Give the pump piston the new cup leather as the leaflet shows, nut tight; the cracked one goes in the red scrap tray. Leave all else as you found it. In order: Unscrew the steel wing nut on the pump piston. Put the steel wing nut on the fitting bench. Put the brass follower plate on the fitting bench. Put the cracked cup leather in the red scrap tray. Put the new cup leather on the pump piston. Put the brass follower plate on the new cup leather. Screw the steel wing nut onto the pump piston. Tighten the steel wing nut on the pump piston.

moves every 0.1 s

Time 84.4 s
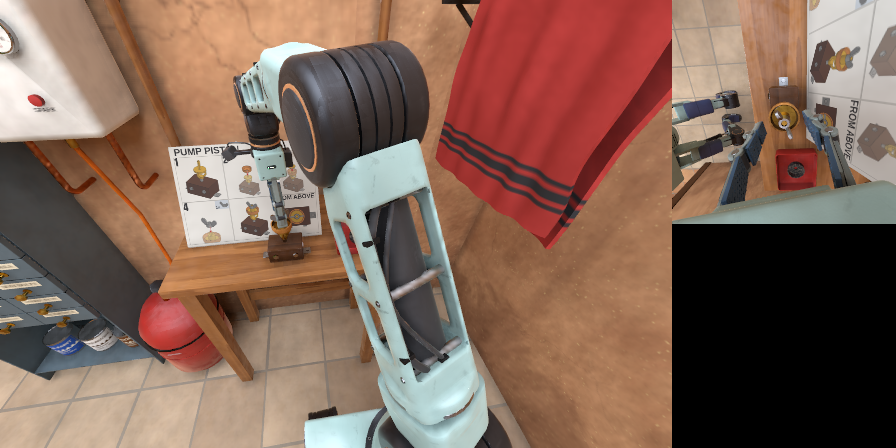C541 R463600377500600500456500590066e503517300

R501500500500445501500
R500500500500444501500
R500500500500445500500
R500500500500444500500
R500500500500445501500
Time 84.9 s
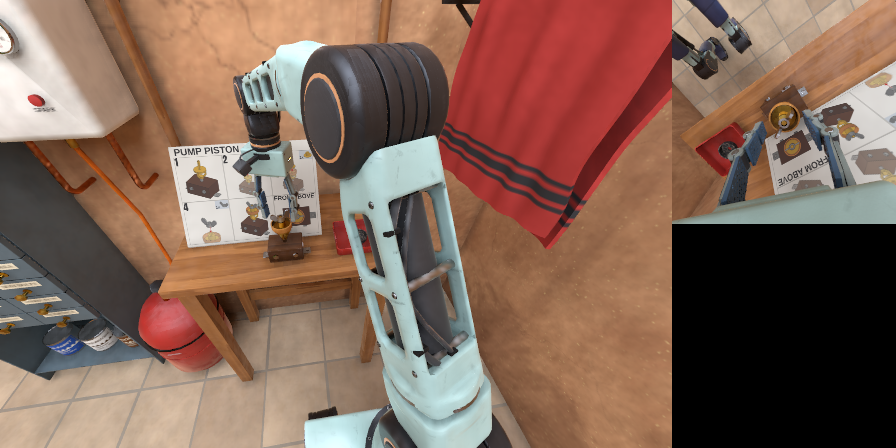C541 R463600377500600500401500517066e507517302

R500500500500445501500
R500500500500444500500
R500501500500444500500
R500500500500446500500
R500500500500445500500
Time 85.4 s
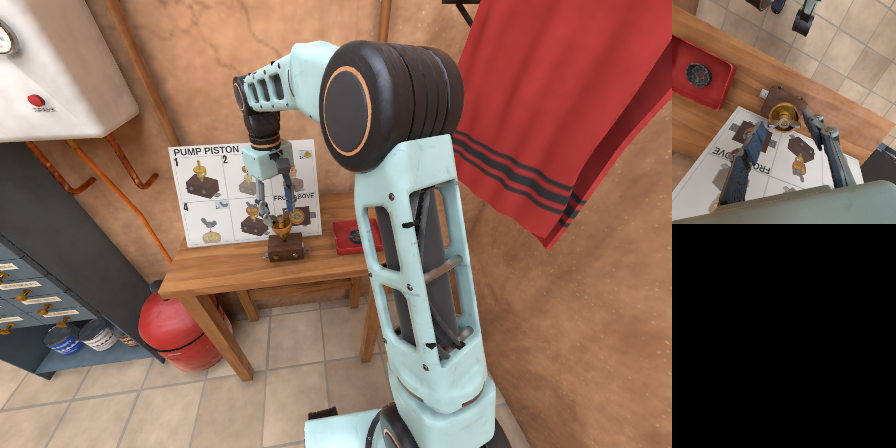C541 R463600377500600500443500418066e511517304

R500500500500445501500
R500500501500445501500
R500500500500445500500
R500500500500445500500
R500500500500445500500
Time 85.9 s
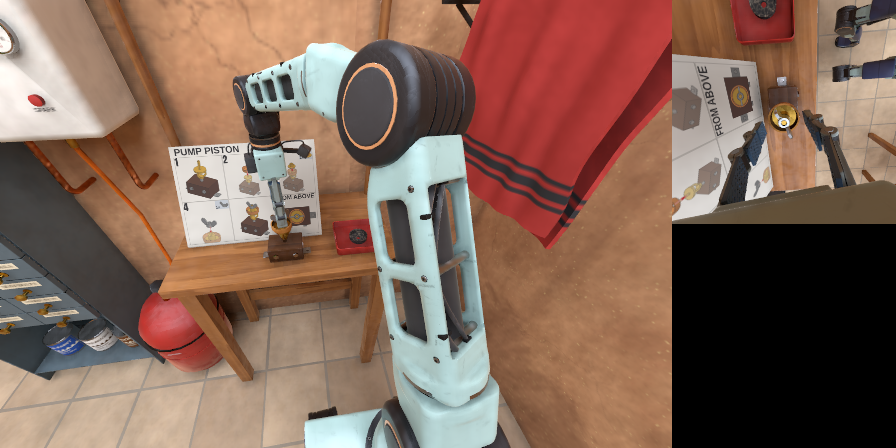C541 R463600377500600500542500409066e515518307

R500500500500445501500
R500500500500445501500
R500500500500444500500
R500500500500445500500
R500500500500445500500
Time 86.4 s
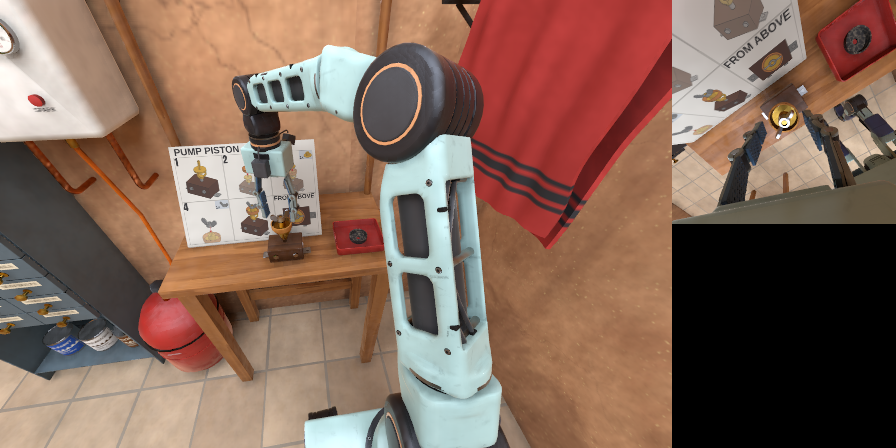C541 R463600377500600500599500490066e519519310

R500500500500445501500
R500500500500448501500
R501500500500464500500
R500500500500481500478
R499500500500493500500
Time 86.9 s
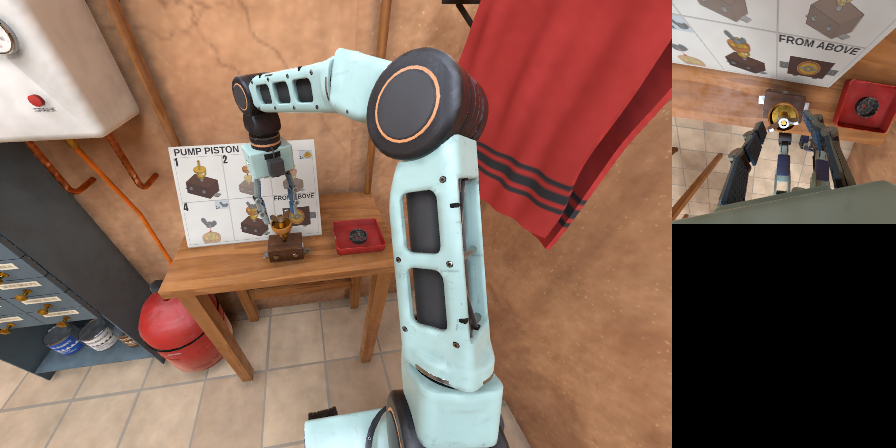C541 R463600377500600500585500553066e523521313

R500500500500497500500
hold
hold
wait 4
R501501499
hold
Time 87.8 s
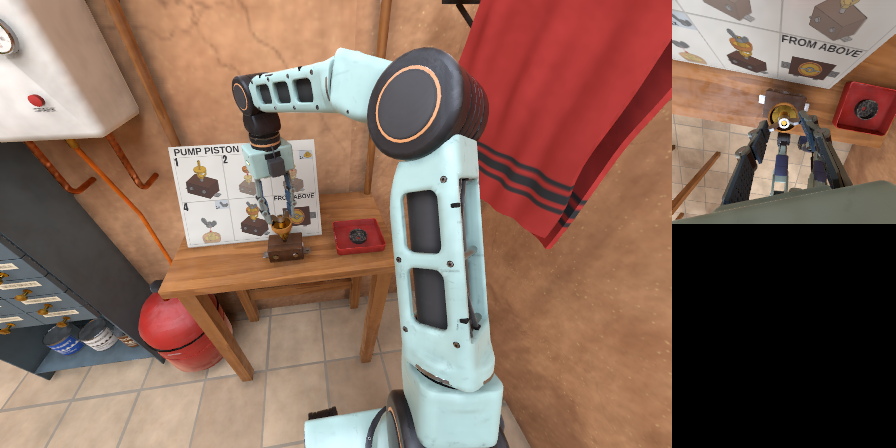C541 R463600377500600500583500555052e523521313

hold
R501501499499523500500
R501501499499546500500
R501501499500555500500
R501501499500556499500
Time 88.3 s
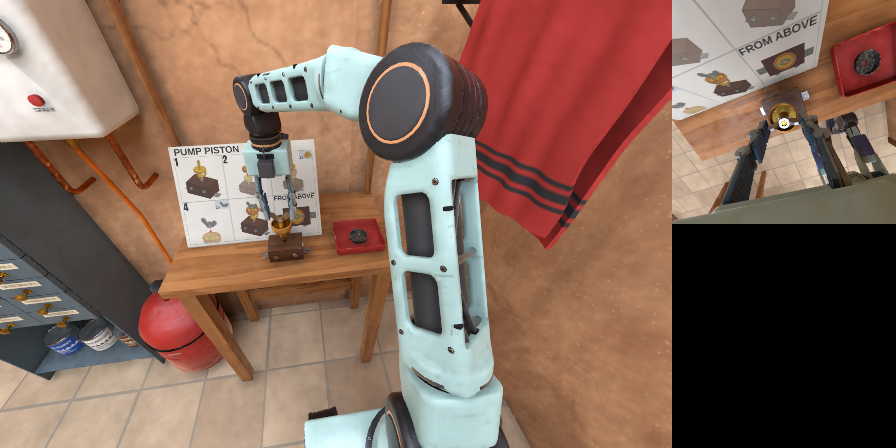C541 R463600377500600500600500505052e521519311

R501501499499556499500
R501501499499557499500
R501501499499556499500
R500501499499556499500
R500501499499555499500
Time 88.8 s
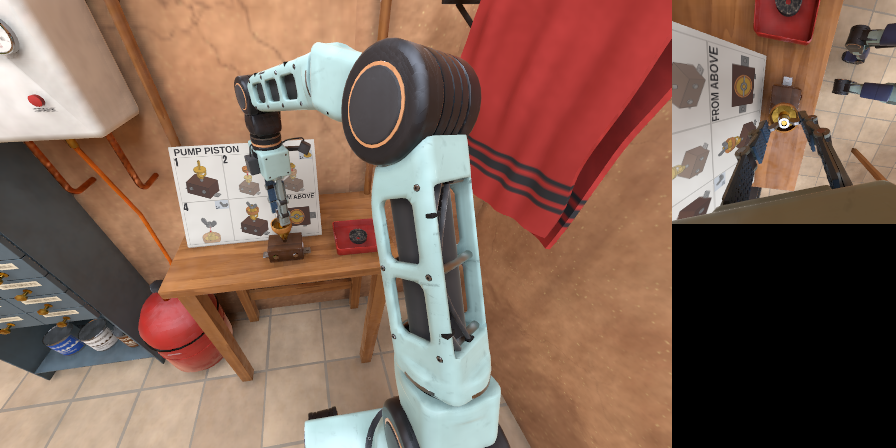C541 R463600377499600501545501410052e516518307

R500501500499555499500
R500501500499555499500
R500501500499555499500
R500501500499555499500
R500501500499555499500
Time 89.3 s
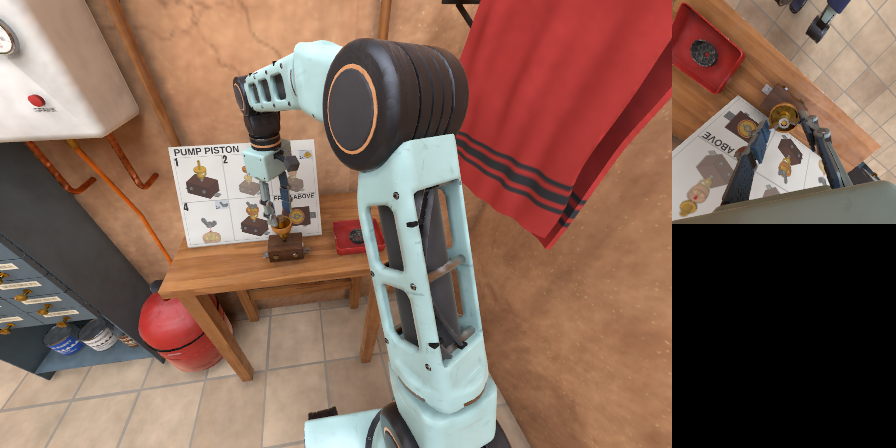C541 R463600377500600501446501416052e512517304

R500501500499556500500
R500501500499555500500
R500501500499555500500
R501501500500556500500
R501501500500555500500
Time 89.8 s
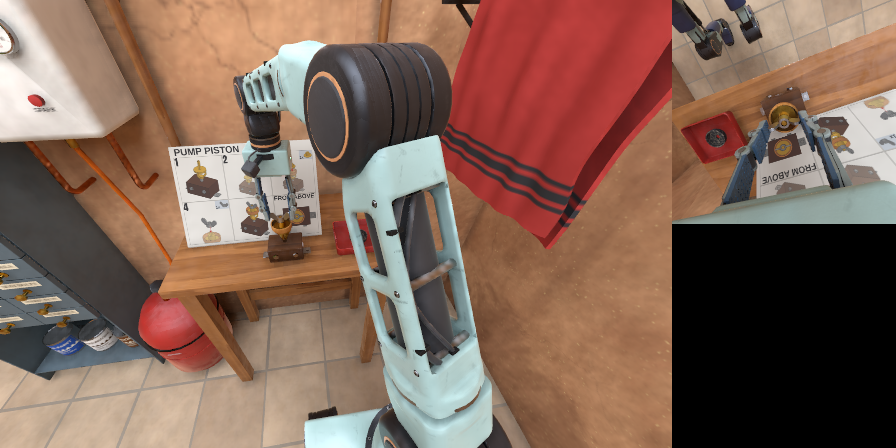C541 R463600377500600500400500494052e508517302

R501501500500555500500
R501501500500555500500
R501501500500556499500
R501501500500556499500
R501501500500556499500
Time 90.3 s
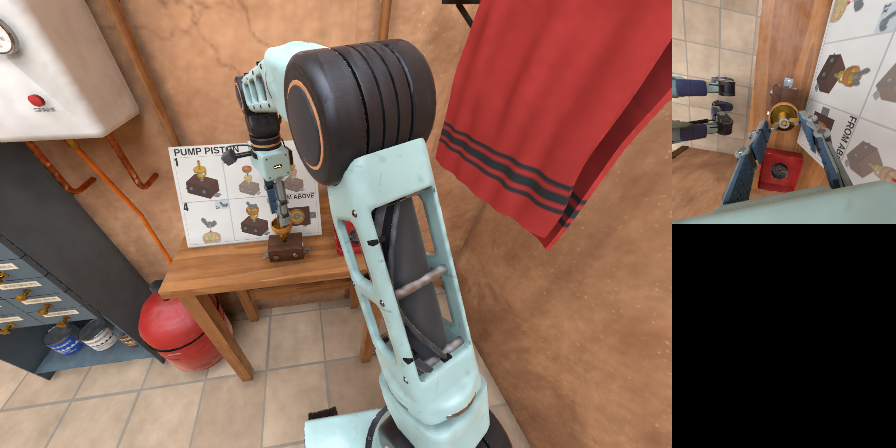C541 R463600377499600500444499583052e504517300

R501501500499556499500
R501501500499555499500
R501501500499556499500
R501501500499556499500
R501501500499556499500
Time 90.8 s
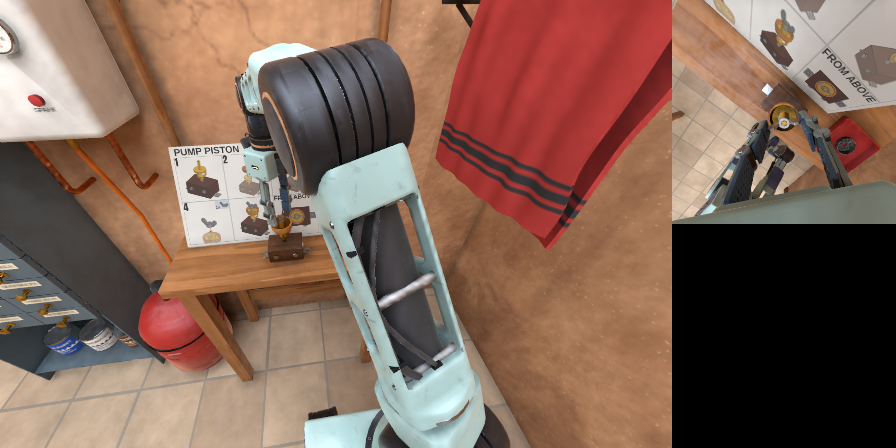C541 R463600377500600501553500585052e500517298

R501501500499553499500
R501501500499536499500
R501501500499518500514
hold
hold
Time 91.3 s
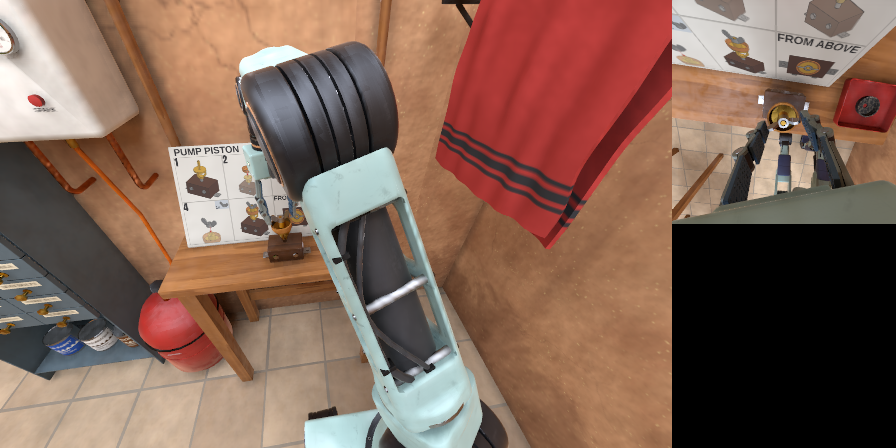C541 R463600377500600500585500553058e497518297

R500500500500500500500
hold
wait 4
R499500500
hold
hold
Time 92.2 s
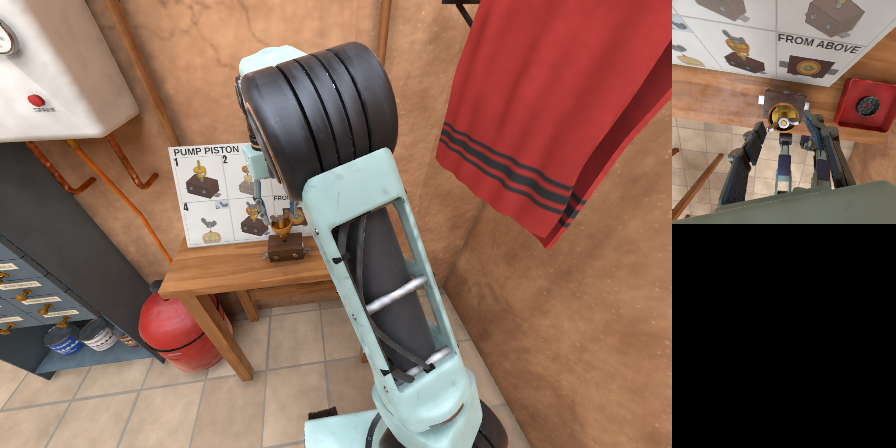C541 R463600377500600500585500553066e497518297

hold
R500500500500478500500
R500500500500456500500
R500499500500448501500
R500499500500447501500
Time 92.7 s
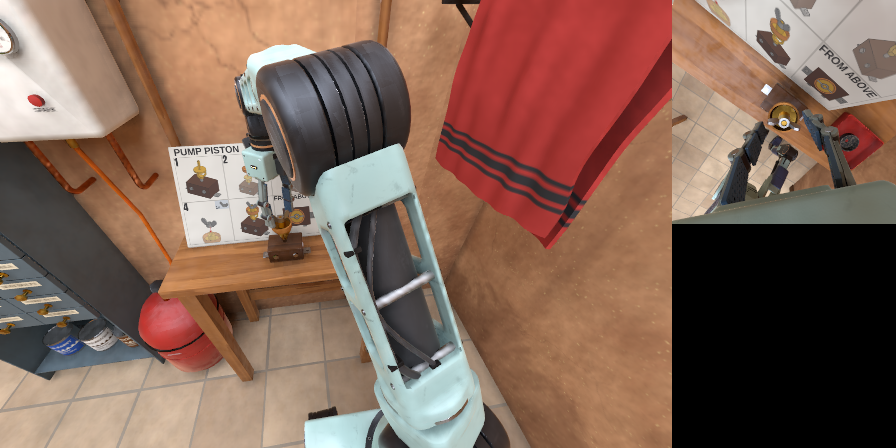C541 R463600377500600500548500588066e500518298

R500500500500448501500
R500500500500447500500
R500500500500447500500
R500500500500448501500
R500500500500448501500
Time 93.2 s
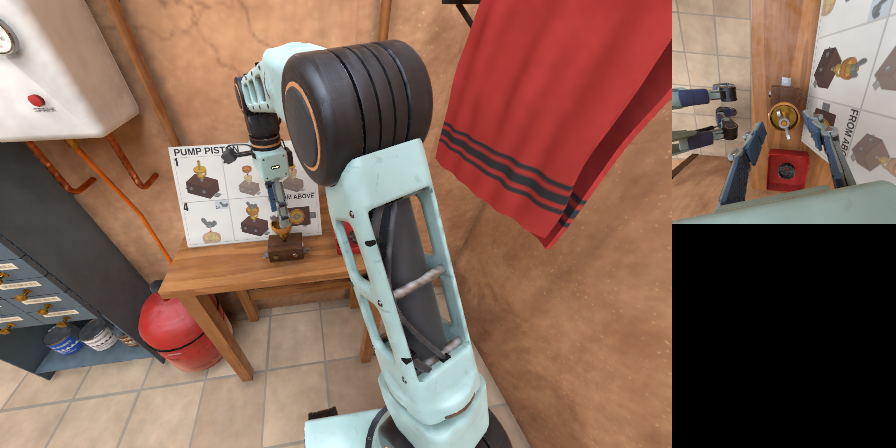C541 R463600377500600500453500588066e504517300

R500500500500448500500
R500500500500448500500
R500500500500447500500
R500500500500448501500
R500500500499447501500
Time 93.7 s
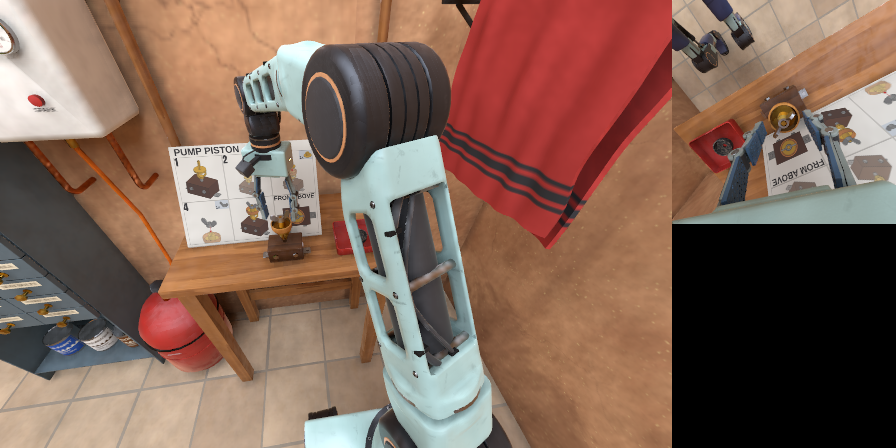C541 R463600377500600500400500500066e507517302

R501500500500448500500
R500501500500447500500
R500500500500447500500
R500500500500448500500
R500500500500448501500
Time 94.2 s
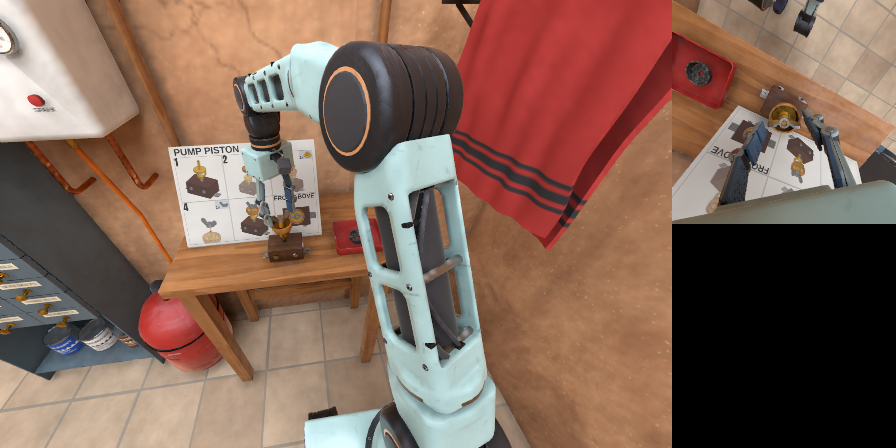C541 R463600377500600500437500422066e511517304

R500500500500447501500
R500500501500448500500
R499500500500448500500
R500500500500447500500
R501500500500447501500
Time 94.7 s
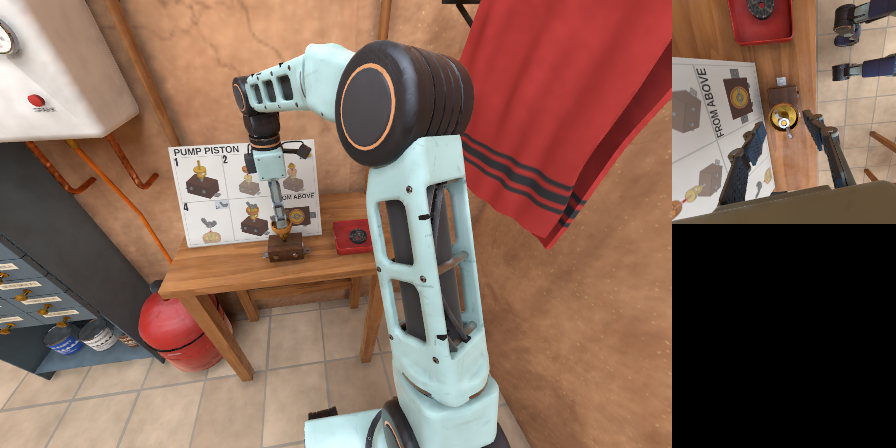C541 R463600377500600500540500408066e515518307

R500500500500448501500
R500500500500448500500
R500500500500447500500
R500500500500447501500e511504508
R500500500500448501500
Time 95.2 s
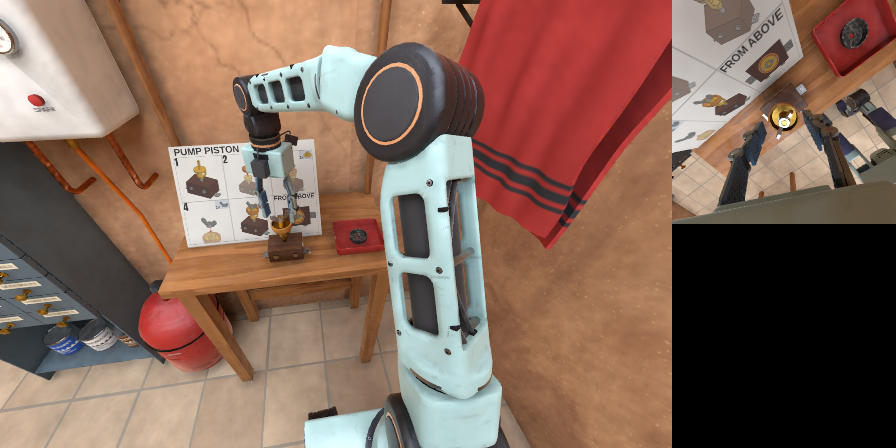C541 R463600377500600500596500473066e519519310

R500500500500448500500
R499500500500448500500
R500500500500451501500
R501500500500465501500
R500500500500482500478
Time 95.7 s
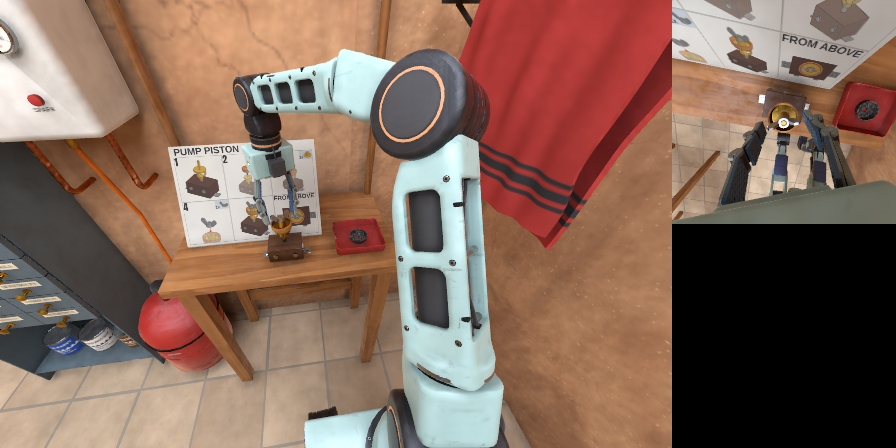C541 R463600377500600500581500559066e524521314

R499500500500492500500
hold
R501500500500499500500
hold
hold
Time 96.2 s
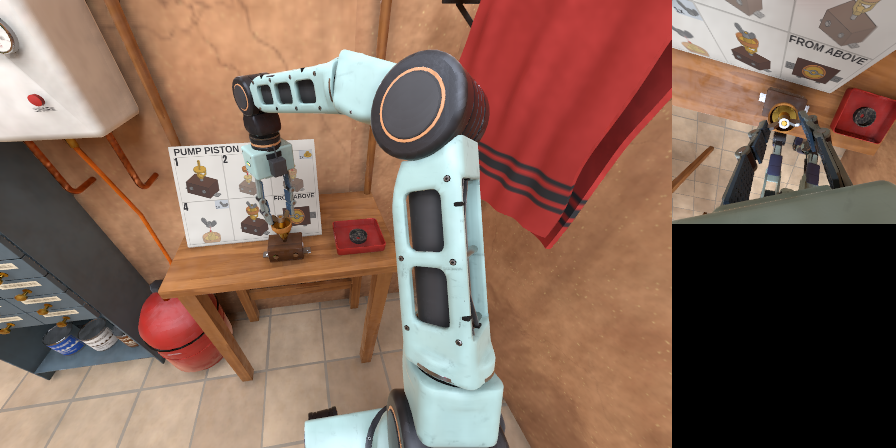C541 R463600377500600500578500563052e524521314

R500500499500523500500
R500500499500546500490
R500500499500555499500
R500500500499554499500
R500500499499555499500
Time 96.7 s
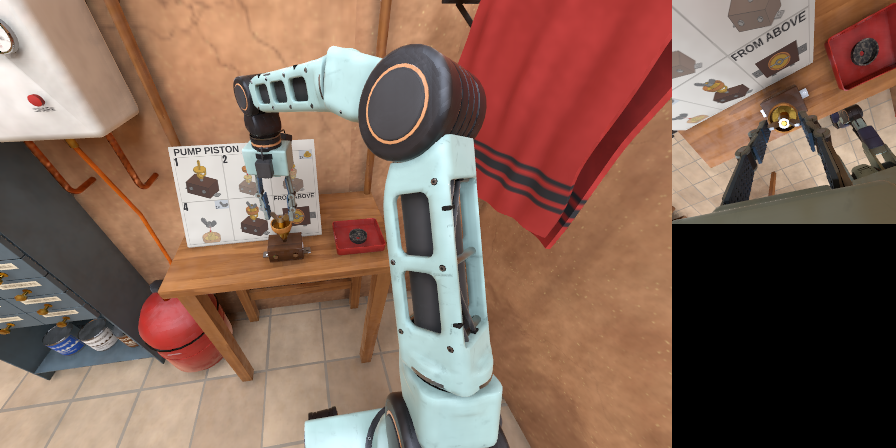C541 R463600377499600500599501484052e521520311

R500500499500555499500
R500500499500555499500
R500501499500555499500
R499501500499554499500
R499501500499554499500
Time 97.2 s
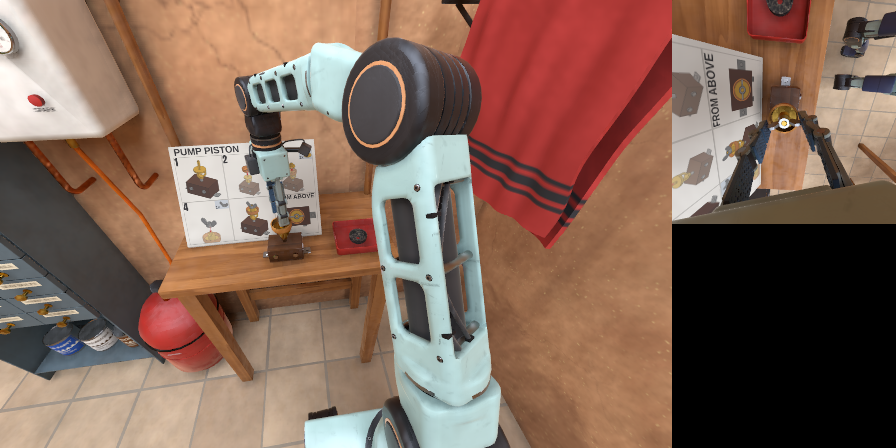C541 R463600377499600501537501407052e516518307

R499501500499555499500
R499501500499555499500
R499501500498555499500
R499501500499555500500
R499501500499554500500
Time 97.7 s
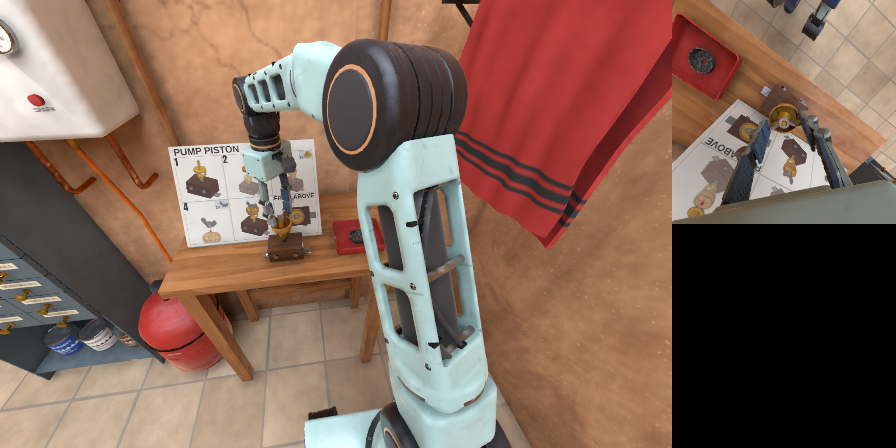C541 R463600377500600501440501420052e512517305

R499501500499554500500
R500501501499555500500
R500501501500555500500
R500501501500555500500
R500501501500555500500
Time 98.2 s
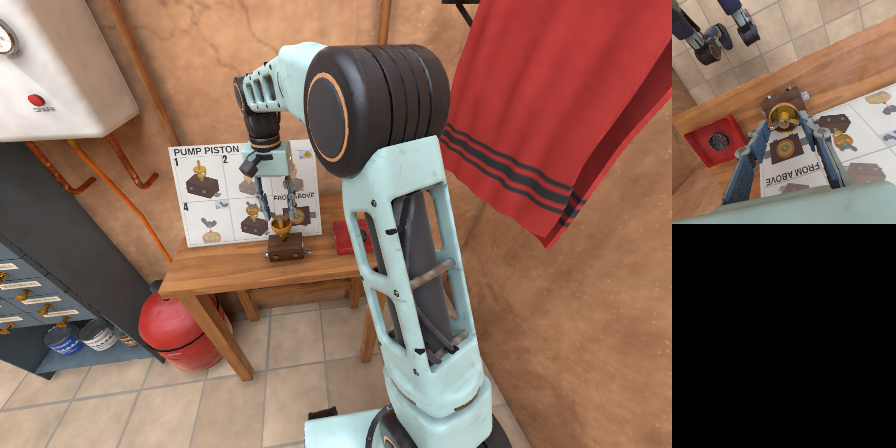C541 R463600377500600499401500510052e508517303

R500501501500555500500
R500501501501554499500
R500501501500554499500
R500501501500554499500
R500501500500554499500
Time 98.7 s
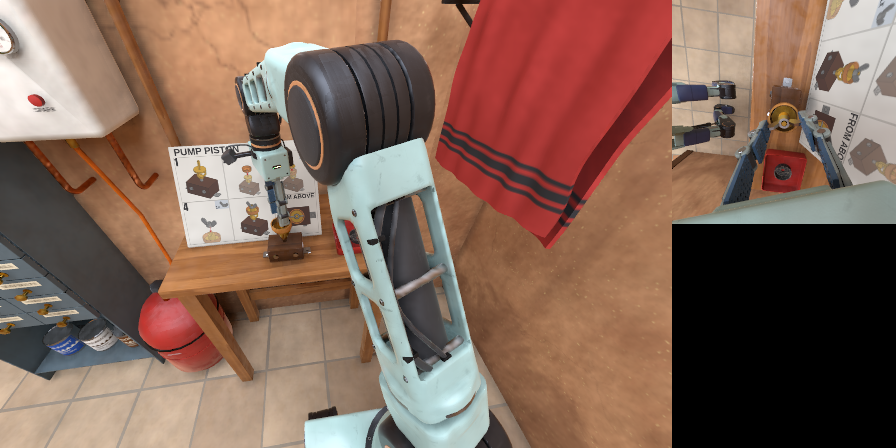C541 R463600377499600500457500590052e504517300

R500501500500554499500
R501501500500554499500
R501501500499555499500
R501501500499555499500
R501501500499553499500
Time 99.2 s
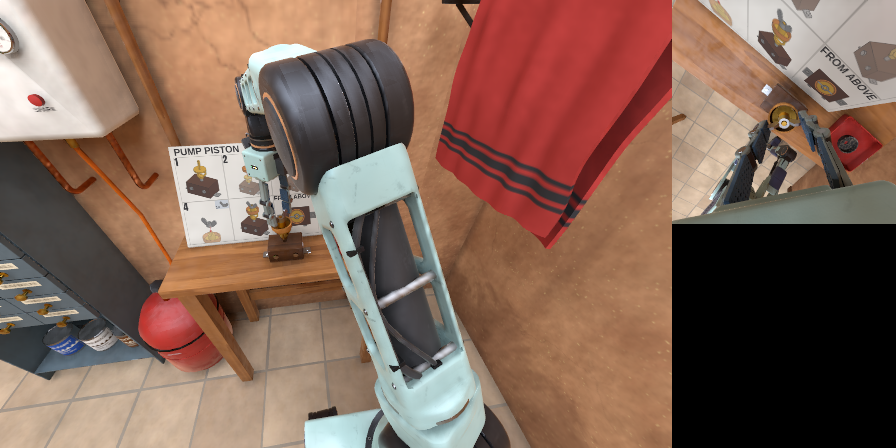C541 R463600377500600500555500584052e500517298

R501501500499545499500
R501501500499536500500
R501501500500527500500e489502496
R501502500500521500500e476506491
R501501500500516500500e468510488
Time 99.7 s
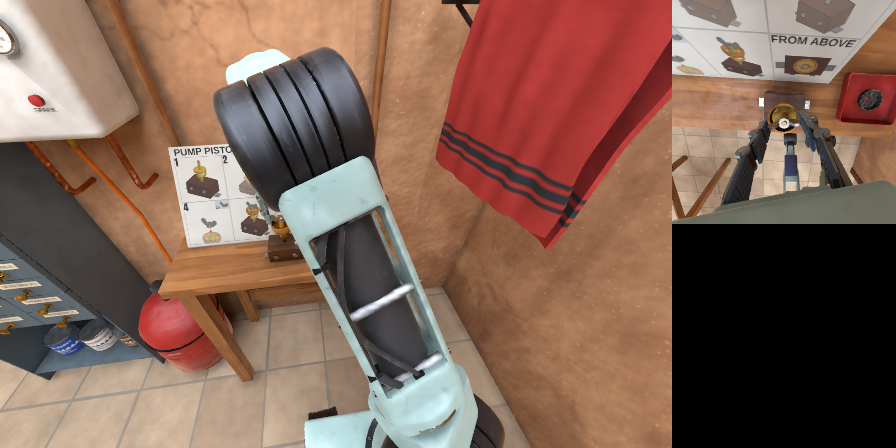C541 R463600377500600500589500545052e493519295

R501501500500514499500e468513489
R501501500500511499500e473513492
R501501500500509499500e478511494
R501500500500507499500
hold
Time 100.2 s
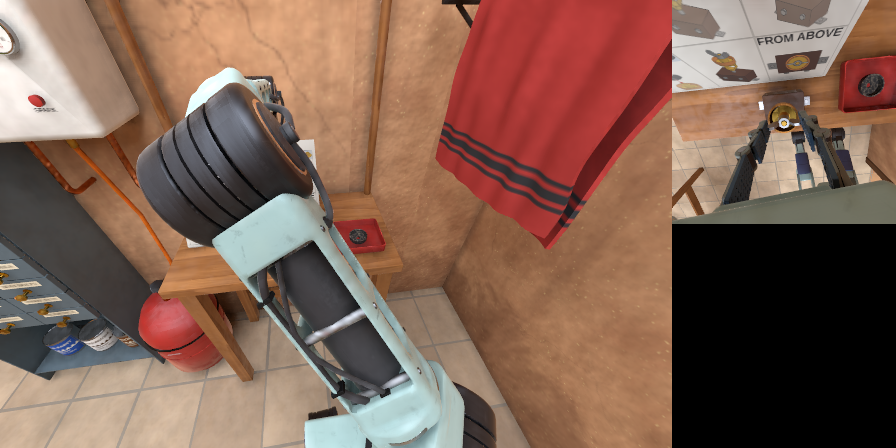C541 R463600377500600500595500530052e482524291

hold
R500500500500502500522
hold
hold
R500500500
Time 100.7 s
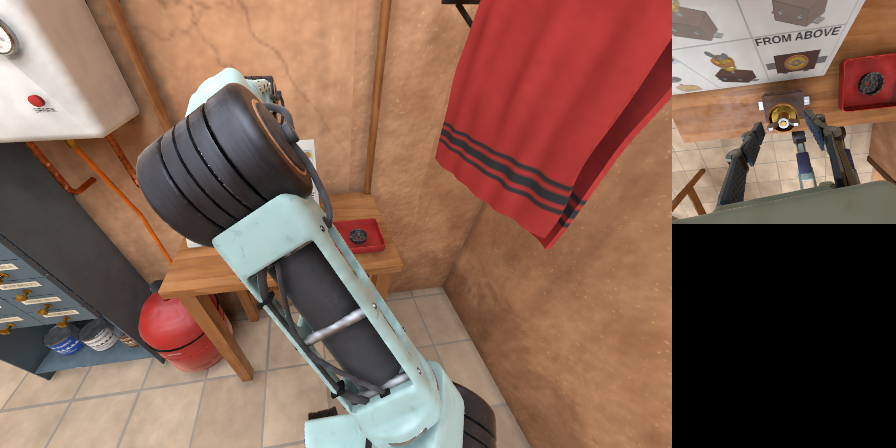C541 R463600377500600500596500528071e481524291

hold
hold
R500497500e496502499
R499488500e497502498
R500481500501498500500e500500499
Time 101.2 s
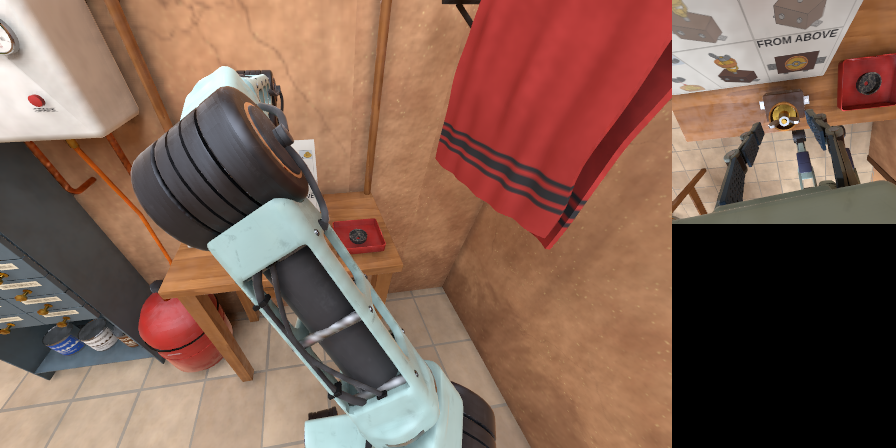C541 R463597377500600500596500528074e481525291

R503479501501494500500e505497500
R504480502501489500500e508494501
R506482502501485500500e509493501
R508483502501482500500
R509484502501481500500
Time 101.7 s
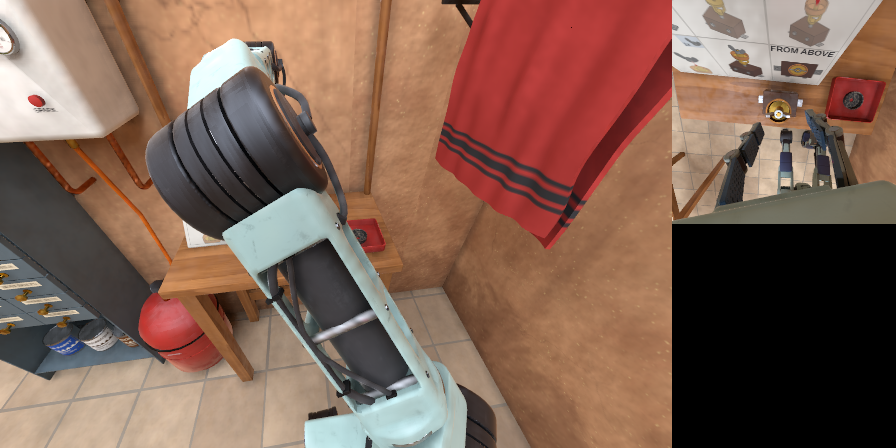C541 R466588377500600502587499548074e485522291

R508484503502481501500
R509485503502482501500
R508485503502482500500
R509486503502482500500
R508487502501483500500
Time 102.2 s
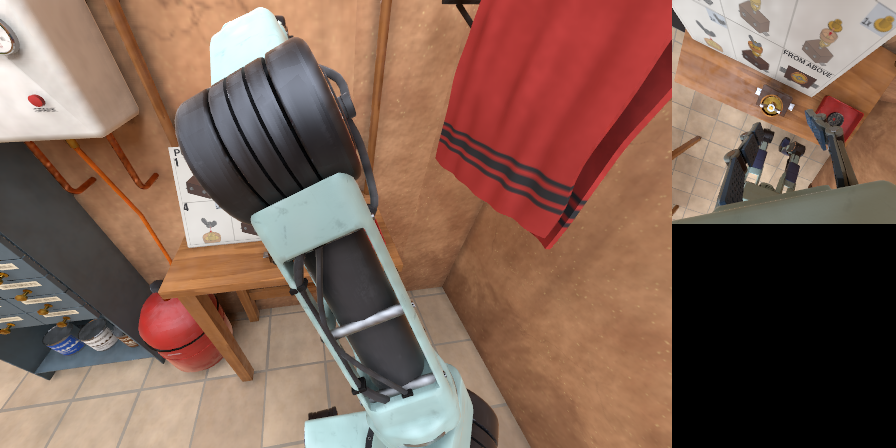C541 R471579379498600505563498578074e491518290

R507489502501484500500
R505492502501487500500
R503495501501491501500
R501498500500495500500
R501500500500498500500
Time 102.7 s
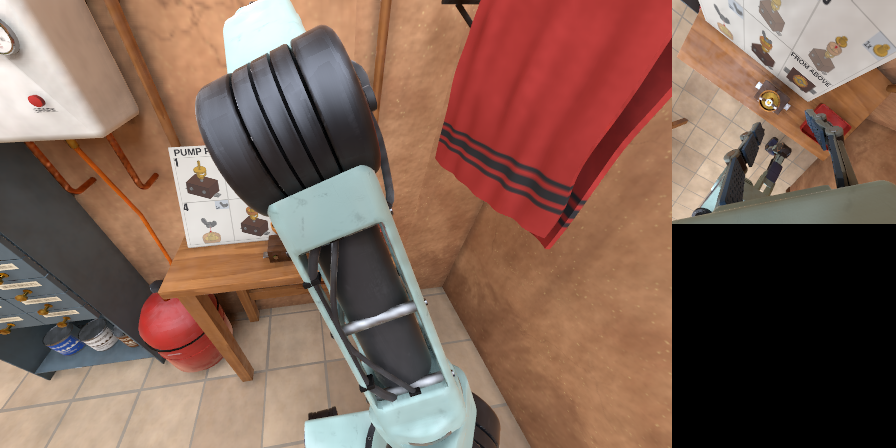C541 R473575380497600506548497588074e494517291

R500500501
hold
R500500500
hold
hold
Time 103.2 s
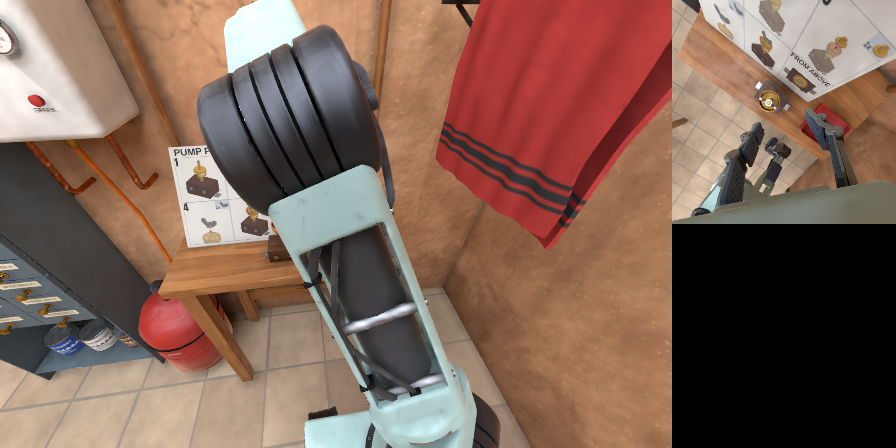C541 R473575380496600506548497588074e494517291

hold
hold
hold
hold
hold
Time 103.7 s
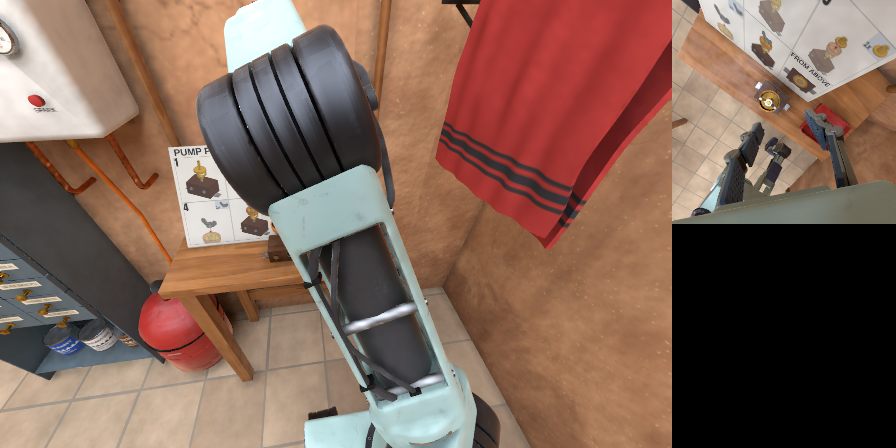C541 R473575380496600506548497588074e494517291

done
